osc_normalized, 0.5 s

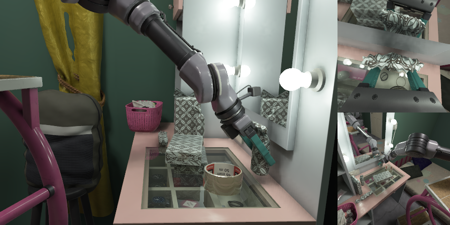R 878 346 67, 55 31 -77, 49 -87 0, 57. Camera 861 -389 303, -31 93 -18, 95 32 2

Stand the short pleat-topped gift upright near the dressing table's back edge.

[-0.005, 0.003, -0.141, -0.001, 0.016, 0.010, -0.34]
